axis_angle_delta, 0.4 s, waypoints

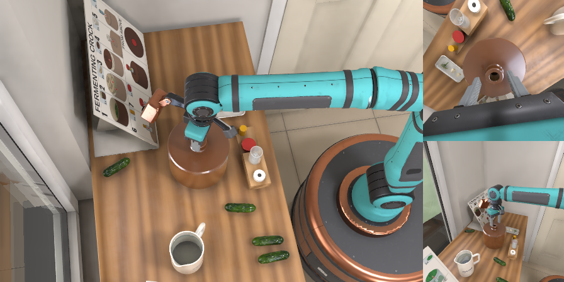R 694 2 988, 0 0 -100, 38 93 0, 58. Camera 711 583 2224, -3 -42 -91, -100 0 4

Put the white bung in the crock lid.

position: -8.5 2.6 0.2; rotation: 0.00 0.00 -1.00 31.4
